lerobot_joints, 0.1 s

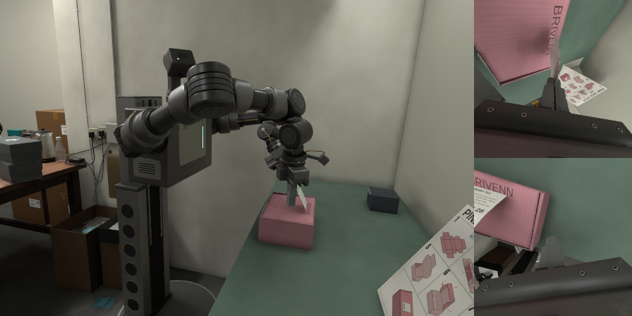R joints 117 25 -113 94 -70 27 -52, 555 -177 183, -1 14 -99, 54 -84 -12, 0. L joints 98 19 -85 123 -70 -31 92, 530 -7 199, 56 -47 -68, 79 4 62, 0. Torso joints 655. Base. Camera 663 -970 493, -33 92 -23, 94 34 3
{"right_j1.pos": 117.3, "right_j2.pos": 24.9, "right_j3.pos": -112.7, "right_j4.pos": 94.5, "right_j5.pos": -69.6, "right_j6.pos": 26.9, "right_j7.pos": -51.8, "right_grip.pos": 0, "left_j1.pos": 98.5, "left_j2.pos": 19.2, "left_j3.pos": -85.0, "left_j4.pos": 122.5, "left_j5.pos": -70.0, "left_j6.pos": -30.9, "left_j7.pos": 91.9, "left_grip.pos": 0, "t1.pos": 654.7, "forward.pos": 0.0, "left.pos": 0.0, "turn_left.pos": 0.0}

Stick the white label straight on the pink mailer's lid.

{"right_j1.pos": 117.3, "right_j2.pos": 25.0, "right_j3.pos": -112.7, "right_j4.pos": 94.4, "right_j5.pos": -69.6, "right_j6.pos": 27.0, "right_j7.pos": -52.0, "right_grip.pos": 0, "left_j1.pos": 98.3, "left_j2.pos": 19.2, "left_j3.pos": -84.9, "left_j4.pos": 122.4, "left_j5.pos": -69.9, "left_j6.pos": -30.9, "left_j7.pos": 91.6, "left_grip.pos": 0, "t1.pos": 654.7, "forward.pos": 0.0, "left.pos": 0.0, "turn_left.pos": 0.0}
